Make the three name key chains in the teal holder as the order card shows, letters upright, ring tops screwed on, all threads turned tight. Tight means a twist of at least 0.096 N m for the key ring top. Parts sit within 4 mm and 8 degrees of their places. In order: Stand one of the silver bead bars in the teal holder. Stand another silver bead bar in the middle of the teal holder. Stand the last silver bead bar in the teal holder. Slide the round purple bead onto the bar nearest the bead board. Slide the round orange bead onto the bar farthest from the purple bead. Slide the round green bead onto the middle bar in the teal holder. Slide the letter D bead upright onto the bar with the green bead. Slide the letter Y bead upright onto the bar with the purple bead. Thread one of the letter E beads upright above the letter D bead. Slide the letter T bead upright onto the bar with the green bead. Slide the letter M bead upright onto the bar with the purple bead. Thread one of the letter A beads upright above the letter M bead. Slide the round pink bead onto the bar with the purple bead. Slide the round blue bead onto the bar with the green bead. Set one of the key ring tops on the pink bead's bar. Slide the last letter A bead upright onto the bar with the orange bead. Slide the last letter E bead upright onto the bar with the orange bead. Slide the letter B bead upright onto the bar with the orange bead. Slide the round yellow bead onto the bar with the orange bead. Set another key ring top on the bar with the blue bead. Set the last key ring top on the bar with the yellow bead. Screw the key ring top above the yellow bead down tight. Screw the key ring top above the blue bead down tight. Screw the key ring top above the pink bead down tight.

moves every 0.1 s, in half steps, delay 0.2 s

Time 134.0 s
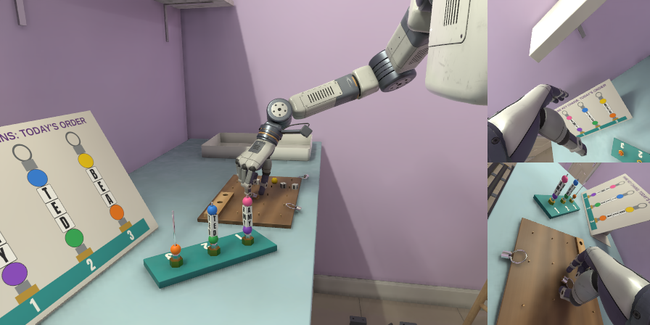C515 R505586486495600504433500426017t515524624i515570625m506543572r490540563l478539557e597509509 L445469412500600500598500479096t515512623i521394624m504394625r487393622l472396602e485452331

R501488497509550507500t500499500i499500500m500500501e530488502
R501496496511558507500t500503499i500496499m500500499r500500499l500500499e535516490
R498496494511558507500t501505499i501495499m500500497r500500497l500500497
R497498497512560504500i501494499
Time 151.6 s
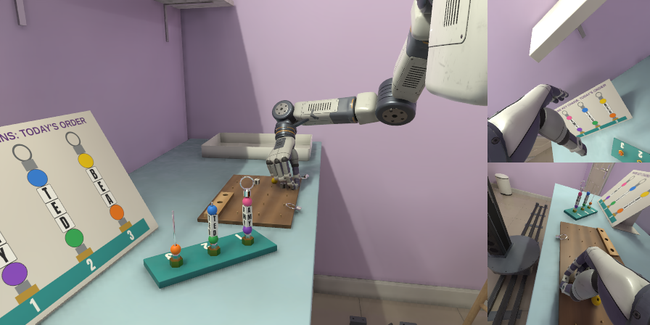C515 R533586506529594481445500417004t516532625i516559626m506543574r490540566l479539560e597529495 L445469412500600500598500479096t515512623i521394624m504394625r487393622l472396602e485452331

R489466481500504500500t501507498i501495498m500500497
R476466462500508500500t501505499i500497499m500500497r500500497l501501497
R462466442500510500500m500500497r500500497
R451464424500510500500m500500497l500500498
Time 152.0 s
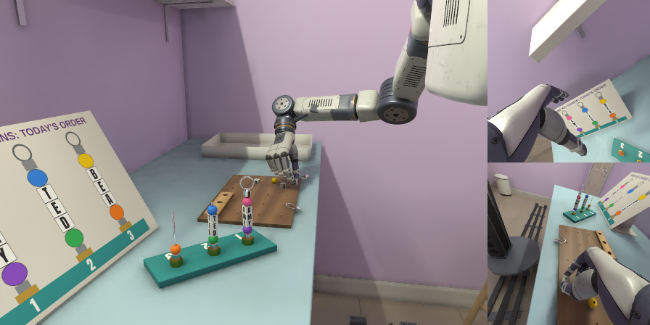C515 R532582504529594481444500417002t515533624i516558625m506543571r490540563l479539557e598528496 L445469412500600500598500479096t515512623i521394624m504394625r487393622l472396602e485452331

R446466415498510501500m500500497r500501498l500500498
R443468414498512501500
R443472412500512500500
R445474412500510500500
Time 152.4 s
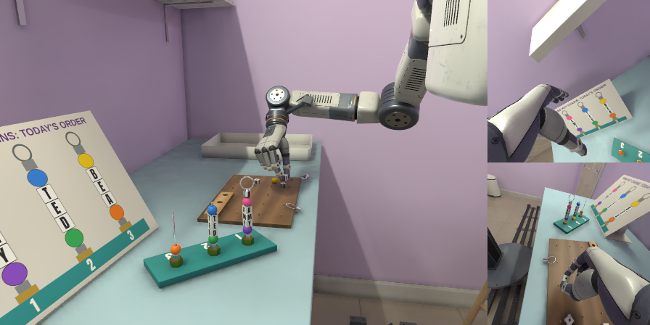C515 R523574489527594479438500422003t515533624i516559625m506544568r491540560l479540554e597532492 L445469412500600500598500479096t515512623i521394624m504394625r487393622l472396602e485452331

R444474410498510501500
R443474412498510501500t501505498i501495498m500501499r499501499l500501500e458526466
R443476412500510500500e453526464
R442476410500510500500i501496499
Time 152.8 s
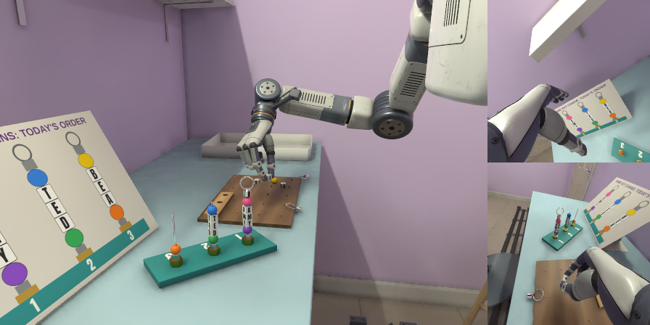C515 R510568470525594477432500427003t515533624i516559625m506544567r491541560l479540553e591537487 L445469412500600500598500479096t515512623i521394624m504394625r487393622l472396602e485452331

R444478410500510500500
R444478410499510503500t500504499
R445478412499510503500
R442480410500510500500
